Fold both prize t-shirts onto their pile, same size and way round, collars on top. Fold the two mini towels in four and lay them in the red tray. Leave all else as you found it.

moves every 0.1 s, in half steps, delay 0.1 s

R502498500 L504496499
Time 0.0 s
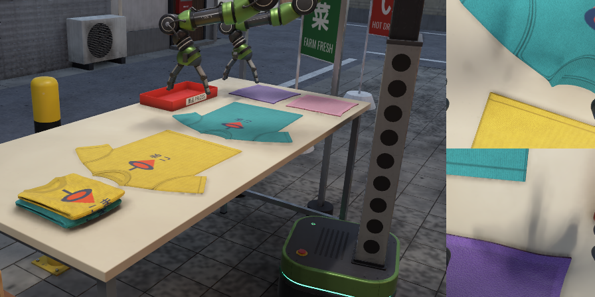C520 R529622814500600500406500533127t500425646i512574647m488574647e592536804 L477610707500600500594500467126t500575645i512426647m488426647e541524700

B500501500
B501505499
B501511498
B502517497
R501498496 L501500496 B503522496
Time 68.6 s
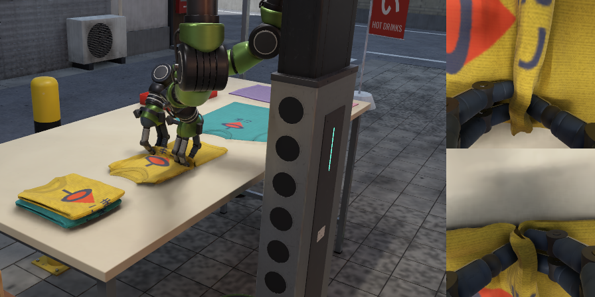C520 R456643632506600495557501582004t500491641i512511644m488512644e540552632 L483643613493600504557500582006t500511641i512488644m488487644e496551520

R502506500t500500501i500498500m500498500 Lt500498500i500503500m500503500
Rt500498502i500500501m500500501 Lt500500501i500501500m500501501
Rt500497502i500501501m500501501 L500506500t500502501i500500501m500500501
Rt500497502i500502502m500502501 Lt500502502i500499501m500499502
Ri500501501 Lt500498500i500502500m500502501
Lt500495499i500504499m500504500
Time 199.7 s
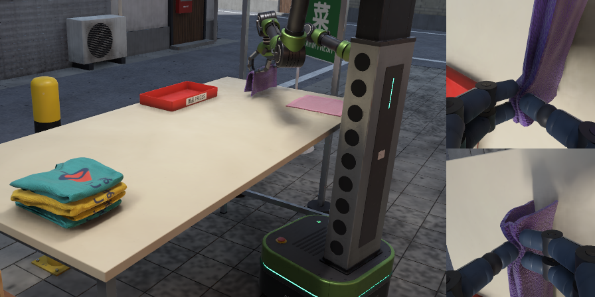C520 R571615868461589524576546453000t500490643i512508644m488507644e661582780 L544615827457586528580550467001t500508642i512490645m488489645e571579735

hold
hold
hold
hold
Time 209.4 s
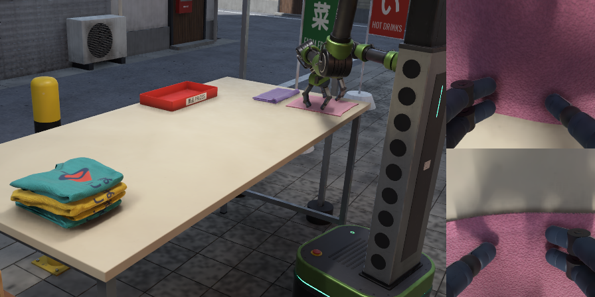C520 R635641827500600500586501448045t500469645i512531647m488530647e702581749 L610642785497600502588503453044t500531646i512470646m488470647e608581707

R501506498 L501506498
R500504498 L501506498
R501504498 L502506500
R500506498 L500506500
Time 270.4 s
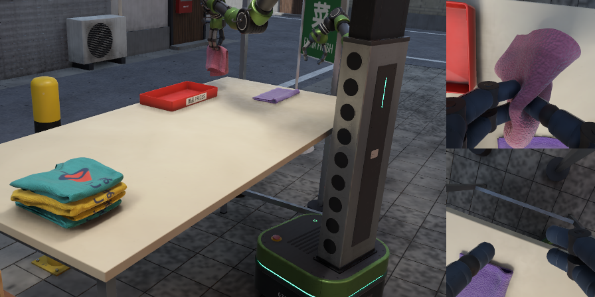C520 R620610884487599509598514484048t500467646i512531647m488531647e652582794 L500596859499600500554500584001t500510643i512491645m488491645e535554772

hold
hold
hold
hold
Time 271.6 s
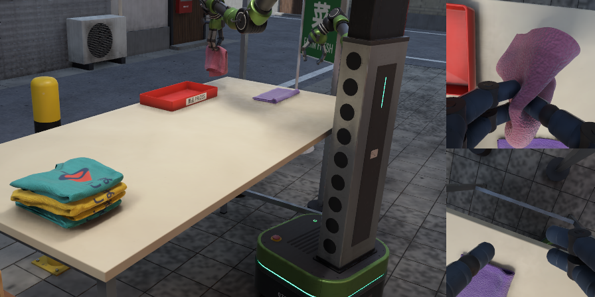C520 R619611885487599509598514484048t500467646i512531647m488531647e652582795 L499597860500600500554500584001t500510643i512491645m488491645e534554772

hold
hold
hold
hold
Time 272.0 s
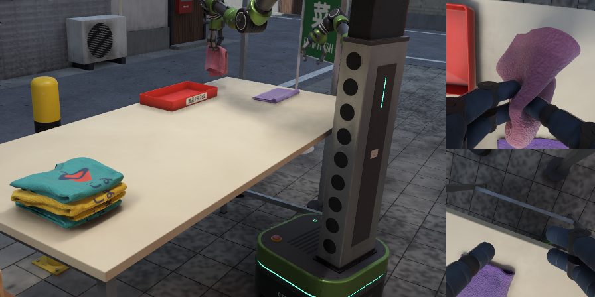C520 R619611885487599508598514484048t500467646i512531647m488531647e652582795 L499597860500600500554500584001t500510643i512491645m488491645e534554772

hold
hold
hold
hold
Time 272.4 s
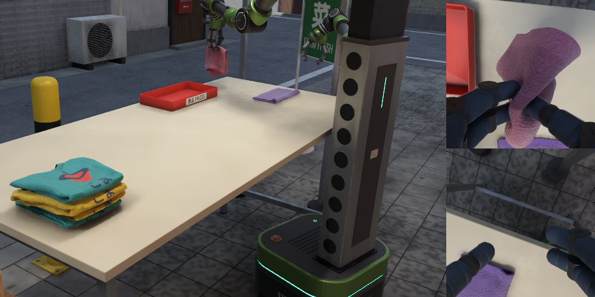C520 R619611885487599509598514484048t500467646i512531647m488531647e652582795 L499597860500600500554500584001t500510643i512491645m488491645e534554772

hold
L495504489
L491510480
L485514473
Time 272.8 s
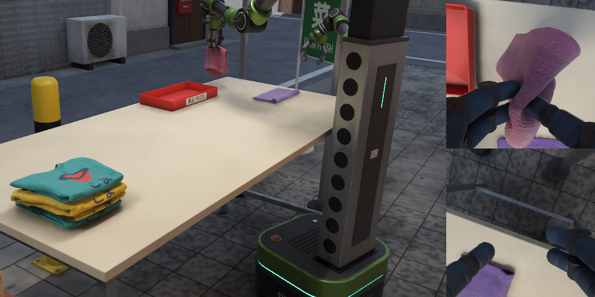C520 R619611885487599509598514484048t500467646i512531647m488531647e652582795 L499597860500600500554500584001t500510643i512491645m488491645e534555771

L482516469
L482516467
L482518467
L482518467
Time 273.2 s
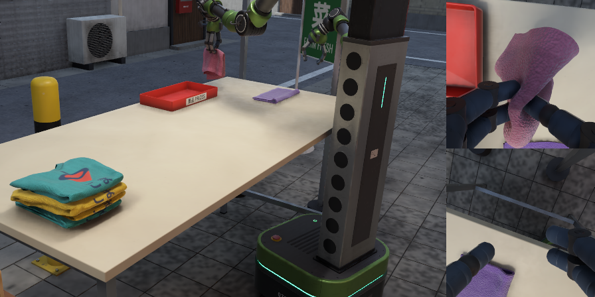C520 R619611885487599509598514484048t500467646i512531647m488531647e652582795 L496600855500600500554500584001t500510643i512491645m488491645e534557768

L482520465
L482520465
L482524465
L479524464
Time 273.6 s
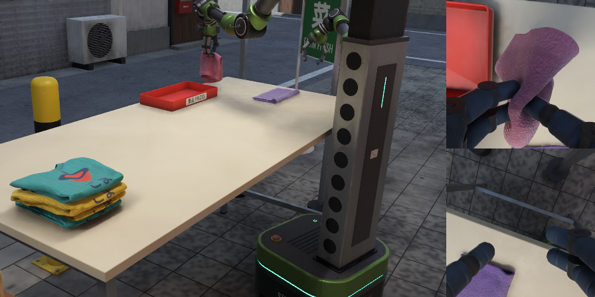C520 R619611885487599509598514484048t500467646i512531647m488531647e652582795 L493604849500600500554500584001t500510643i512491645m488491645e533560764

L477524464
L479526464
L479528464
L479532464501500498500
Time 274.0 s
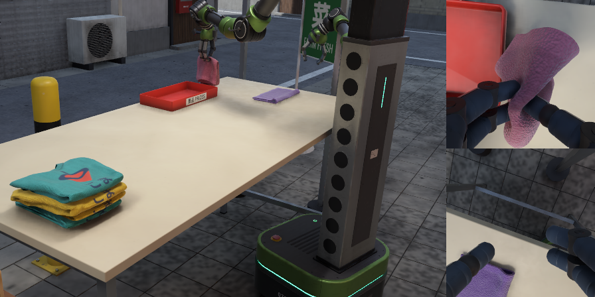C520 R619611885487599509598514484048t500467646i512531647m488531647e652582795 L489608845500600500554500584001t500510643i512491645m488491645e533561762

L480534468503500497500
L482538467505500497500
L482540469505500497500
L482542467
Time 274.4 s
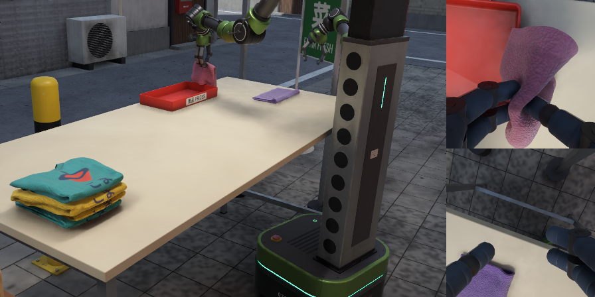C520 R619611885487599509598514484048t500467646i512531647m488531647e652582795 L486614839501600502554498584001t500510643i512491645m488491645e532563758

L482540467505500497500
L482538465505500497500
L479536464505500497500
L477534464505500497500
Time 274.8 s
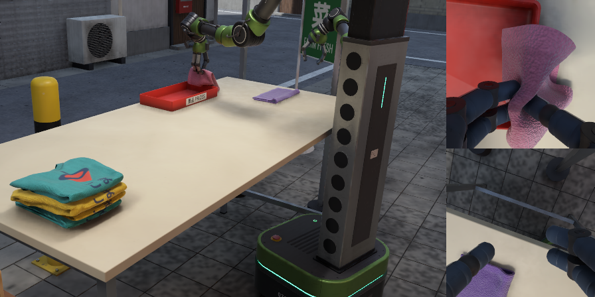C520 R619611885487599509598514484048t500467646i512531647m488531647e652582795 L483621834503600504554495584001t500510643i512492645m488491645e531565754

L477534462507500496500
L476532460507500496500
L476528458507500496500
L475524456507500496500
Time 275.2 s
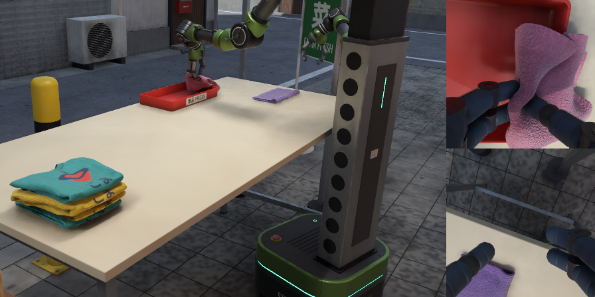C520 R619611885487599509598514484048t500467646i512531647m488531647e652582795 L478628827506599509554490584001t500510643i512492645m488491645e530566750

L475522455505500497500
L473520457505500497500
L473520457505500497500
L473518457505500497500
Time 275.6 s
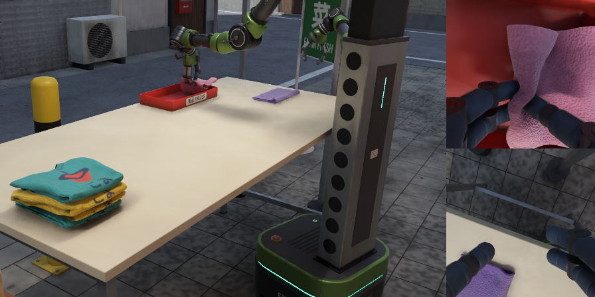C520 R619611885487599509598514484048t500467646i512531647m488531647e652582795 L474632820508599512554486583001t500510643i512492645m488491645e527566746

L475514456505500497500
L475512456
L476510458503500497500
L476510458
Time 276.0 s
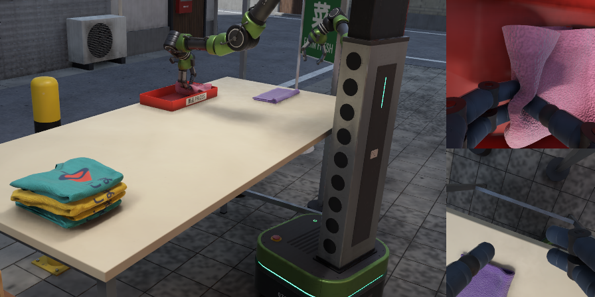C520 R619611885487599509598514484048t500467646i512531647m488531647e652582795 L469634813510598515553482583001t500510643i512492645m488491645e525566743

L476510460
L476508460502500500500
L479506462502500500500
L479504462
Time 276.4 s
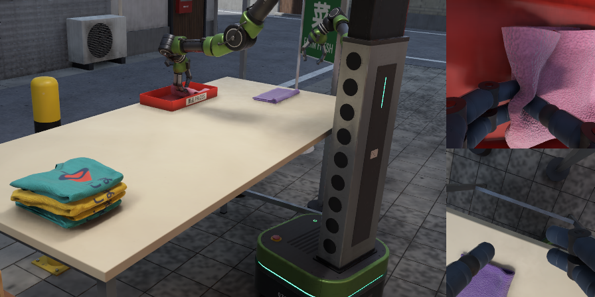C520 R619611885487599509598514484048t500467646i512531647m488531647e652582795 L466636808511598516553481583001t500510643i512492645m488491645e523566741

L479502464
L480502466
L480502468
L480502468
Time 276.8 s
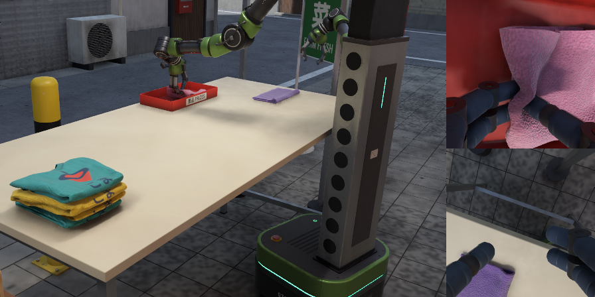C520 R619611885487599509598514484048t500467646i512531647m488531647e652582795 L462637802511598517553480582001t500510643i512492645m488491645e521565739

L483500471
L489500478
hold
hold
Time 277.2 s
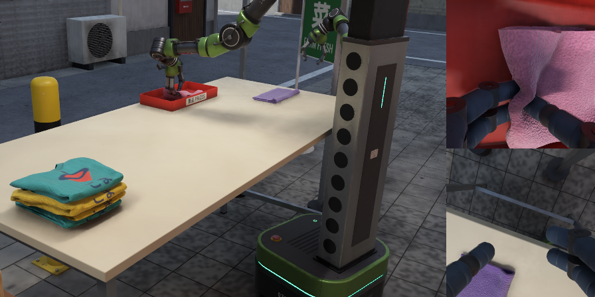C520 R619611885488599509598514484048t500467646i512531647m488531647e652582795 L458638797511598517553480582001t500510643i512492645m488491645e519564738

hold
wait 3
L504498501
hold
hold
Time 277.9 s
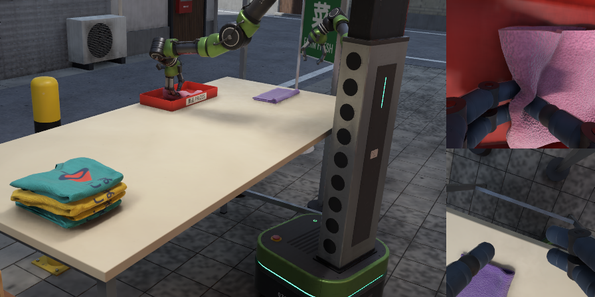C520 R619611885488599509598514484048t500467646i512531647m488531647e652582795 L458638797511598516553480582001t500510643i512492645m488491645e519564738

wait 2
L498498490
L492498483
L486498475
L483498471
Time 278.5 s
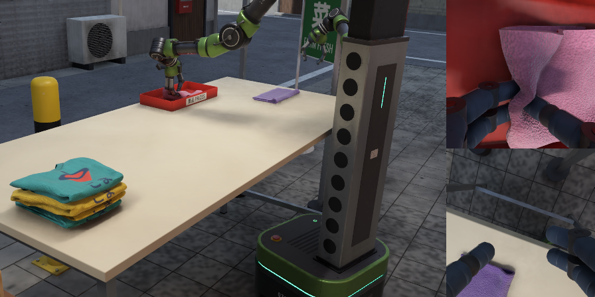C520 R619611885488599509598514484048t500467646i512531647m488531647e652582795 L458638796511598516553480582001t500510643i512492645m488491645e519564737

L480498466
L479498462
L478500460
L476500458
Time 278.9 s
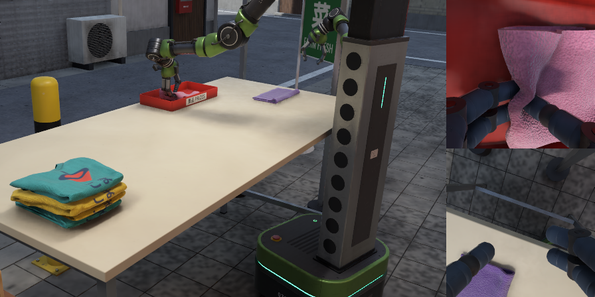C520 R619611885488599509598514484048t500467646i512531647m488531647e652582795 L455638790511598517553480582001t500510643i512492645m488491645e517563735

L476498460
L476498460
L479498462502500500500
L482498465
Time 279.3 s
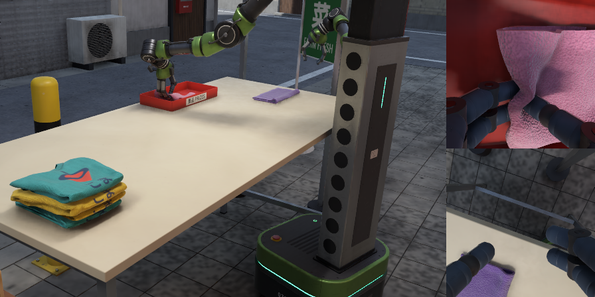C520 R619611885488599509598514484048t500467646i512531647m488531647e652582795 L450638783511598517553480582001t500510643i512492645m488491645e513561733

L484498469
L488500476
L492500483
hold
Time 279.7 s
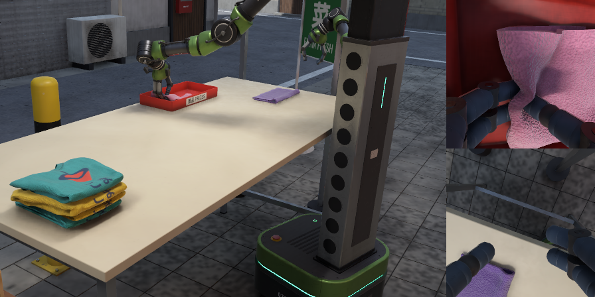C520 R619611885488599509598514484048t500467646i512531647m488531647e652582795 L447638779511598518553479582001t500510643i512492645m488491645e511560731

hold
hold
L502496500498500500500
Lt500490496i500507497m500508497
L502496501499500502500t500502500i500496500m500497500
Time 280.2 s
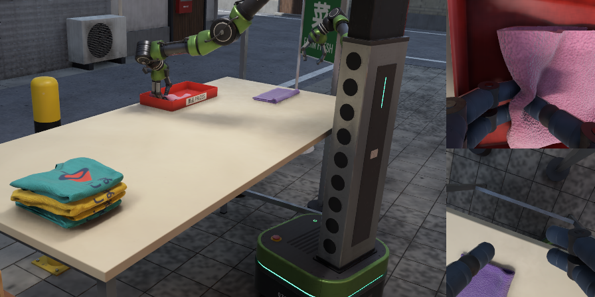C520 R619611885488599509598514484048t500467646i512531647m488531647e652582795 L447638778511598517553480582001t500510643i512492645m488491645e510559731

Lt500508503i500491502m500492502
L502496500t500514503i500486502m500486502
L502494500500500500500t500511502i500491501m500491501
L502494500t500510500i500490500m500490500
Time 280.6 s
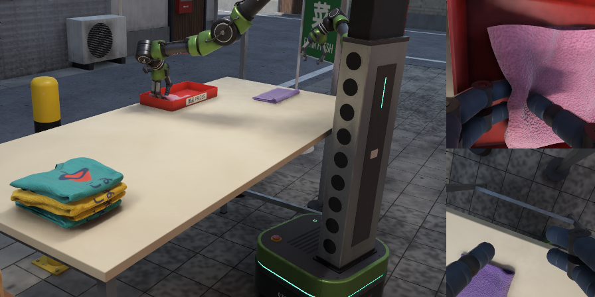C520 R619611885488599509598514484048t500467646i512531647m488531647e652582795 L447638778510598516553481582021t500520645i512482647m488482647e511560731

L502492500t500503500i500496500m500496500
L502492500t500506500i500492500m500491500
L501492498t500504500m500494500
L501492498t500506500i500494500m500493500
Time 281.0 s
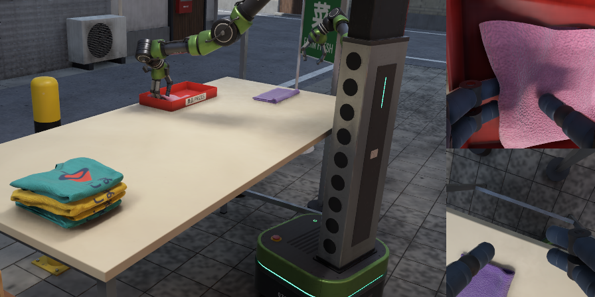C520 R619611885488599509598514484048t500467646i512531647m488531647e652582795 L446637778510598516553481582033t500526645i512476647m488475647e511560731

L501490498m500495500
L502490500t500504500i500497500m500494500
L504488499
L504490499m500496500
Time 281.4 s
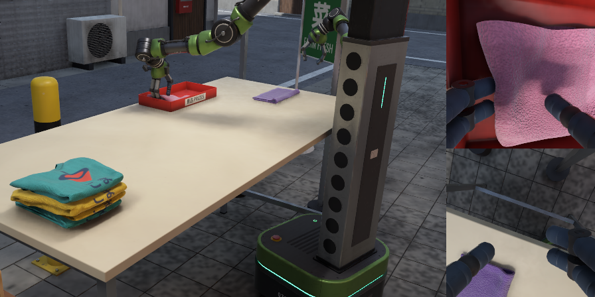C520 R619611885488599509598514484048t500467646i512531647m488531647e652582795 L446636778510598516553481582045t500531645i512470647m488469646e511560731

L504488499i500499500m500499500
L502488500m500501500
L502484500m500502500
L502480500
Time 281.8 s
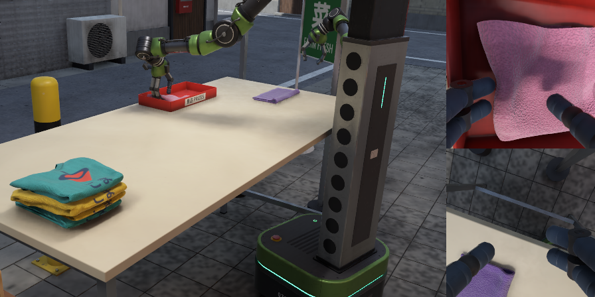C520 R619611885488599509598514484048t500467646i512531647m488531647e652582795 L447634778510598516553481582048t500533645i512469647m488466646e512561731

L502474500
L502466500m500501500
L502460500
L506452499
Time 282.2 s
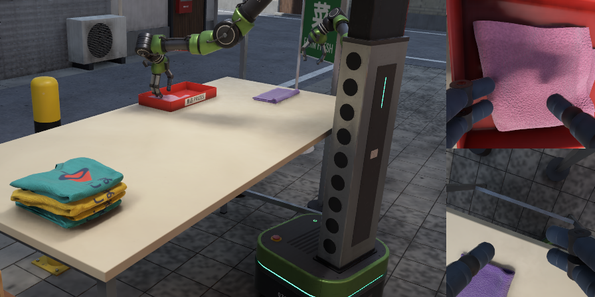C520 R619611885488599509598514484048t500467646i512531647m488531647e652582795 L447630778510598516553481582048t500533645i512468647m488468646e513562730

L510446500
L517442502
L520440506
L520444508
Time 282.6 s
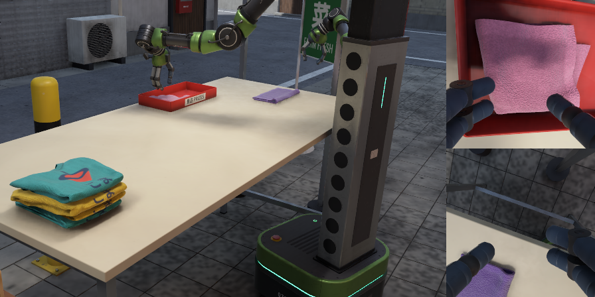C520 R619611885488599509598514484048t500467646i512531647m488531647e652582795 L448622778510598516553481583047t500533645i512468647m488468647e515564730

L518452506
L511466504
hold
hold
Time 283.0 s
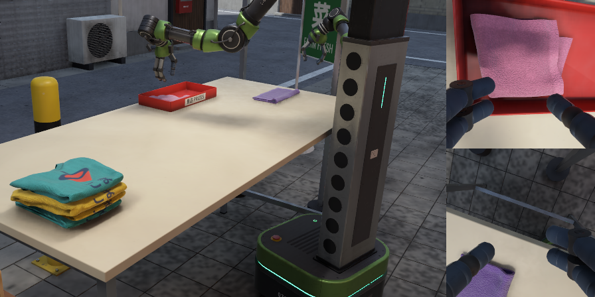C520 R619611885488599509598514484048t500467646i512531647m488531647e652582795 L450613779510598516553481583047t500533645i512468647m488468647e518566730

hold
L502500501498494500500t500503500i500496500m500497500
L503500503496486501500t500504500m500496500
L503500505494480501500t500506500i500494500m500494500
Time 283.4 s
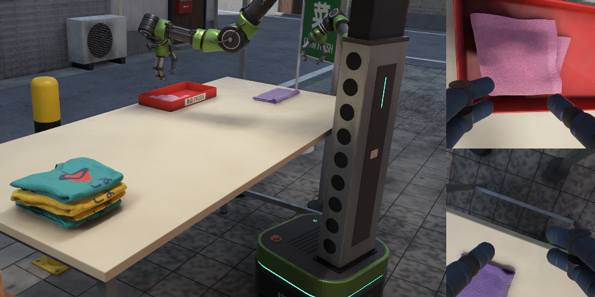C520 R619611885488599509598514484048t500467646i512531647m488531647e652582795 L450613779510598516552481583050t500534645i512467647m488467646e518566730

L501502506494476501500t500504500i500496500m500496500
L502504508494472501500t500506500i500494500m500494500
L502508508492470502500t500504500i500496500m500496500
L502512508492468500500t500507500i500493500m500493500
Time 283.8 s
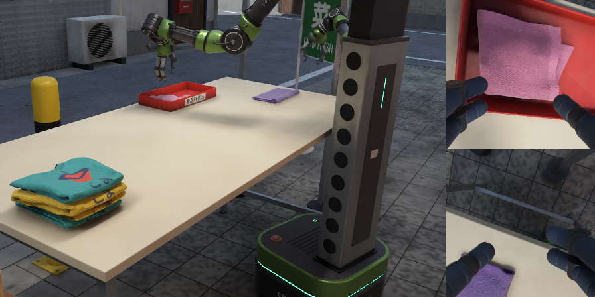C520 R619611885488599509598514484048t500467646i512531647m488531647e652582795 L450614781507599514539484591062t500540645i512461647m488461647e521567730

L502514508492468500500t500504500i500496500m500496500
L500516510492466502500t500507500i500493500m500493500
L500520510490466502500t500503500i500496500m500496500
L500524510490464502500t500507500i500492500m500493500
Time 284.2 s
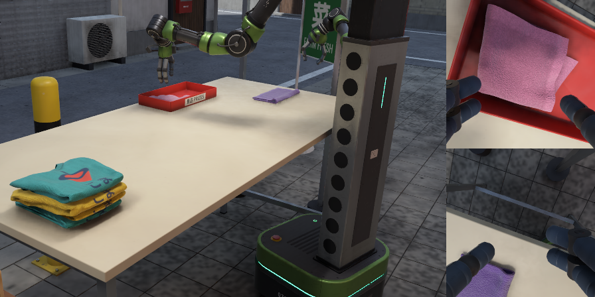C520 R619611885488599509598514484048t500467646i512531647m488531647e652582795 L450617782505599510521489597075t500547645i512455647m488455647e524569730

L500528508490464502500t500504500i500496500m500496500
L502530508490464502500t500508500i500492500m500492500
L502534510490466502500t500504500i500496500m500496500
L502534510490466502500t500507500i500493500m500493500
